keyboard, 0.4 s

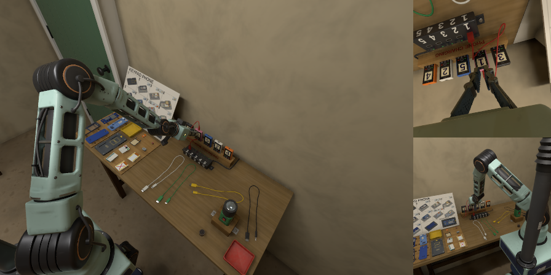R -20 730 708, 45 67 59, -79 0 61, 12. Base. Camera 867, 5 73 68, 100 -7 0

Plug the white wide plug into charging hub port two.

> a55 r4 s71 k3 j1 z3
